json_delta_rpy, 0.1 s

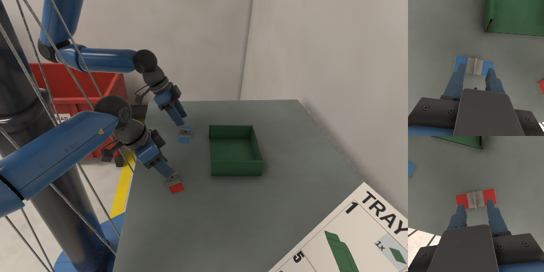R 244 -79 70, 41 17 -90, 38 -92 0, 40. L 292 158 73, 47 -9 -88, -19 -98 0, 41. Base. Camera 300 -562 544, 8 79 -61, 100 -9 3

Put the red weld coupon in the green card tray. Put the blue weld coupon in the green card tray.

{}
